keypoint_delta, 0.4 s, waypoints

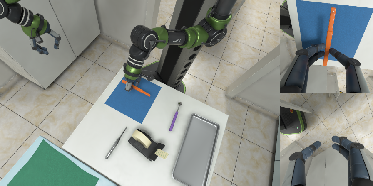R -359 528 472, 0 100 0, -87 0 -50, 29, tips 0 -23 145, 12 22 146, -12 22 146. L 9 601 342, 2 100 2, -48 3 -88, 9, tips 0 15 145, 12 -10 147, -12 -11 146. Base. Camera 669, 6 89 45, 100 -7 0

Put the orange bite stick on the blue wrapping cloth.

R500500500504500501496500496t500500500i500500500m500500500 L501507499502500508494501493t500493497i500506498m500505498
